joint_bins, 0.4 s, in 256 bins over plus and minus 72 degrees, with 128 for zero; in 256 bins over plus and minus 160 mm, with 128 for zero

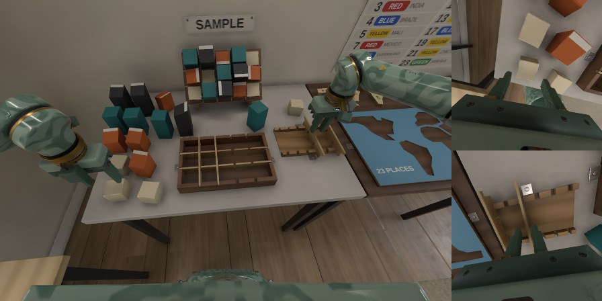R joints 90 45 -92 76 -123 95 -1, 578 -314 70, 0 0 -100, -9 100 0, 21. L joints 90 74 -94 130 -131 98 -146, 378 316 101, 0 1 -100, 14 -99 -1, 62. Torso joints 264. Base. Camera 170 -1 527, 57 0 -82, -1 -100 0

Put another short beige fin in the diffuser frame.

127 128 128 127 128 127 128 49 128 128 128 128 128 128 128 143 128 128 128 128
